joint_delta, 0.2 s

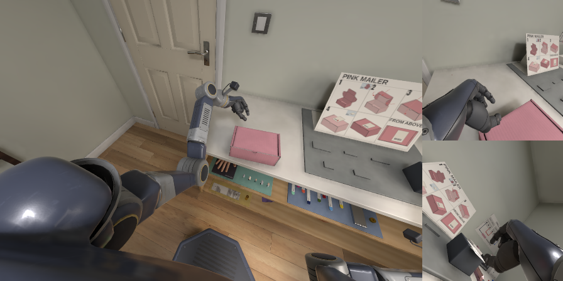R joints 36 26 36 74 82 -47 -105, 502 -636 124, 75 -48 -45, 51 0 86, 13, tips 15 27 125, 15 67 125, 6 43 74, -10 40 66, -21 39 60. L joints -7 50 18 68 28 -83 6, 652 72 145, -6 -67 -74, -100 9 0, 13, tips 15 -27 124, 15 -67 125, 7 -43 75, -10 -40 66, -22 -39 60. Torso joints 509. Base. Head 22 50. Camera 105 28 586, 59 24 -77, 38 -93 0

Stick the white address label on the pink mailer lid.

R528573516365551498374500t500500500i500500500m500500500r500500500l500500500 L500500500500500500500501t500501500i500500500m500500500r500501500l500501499 B500500500
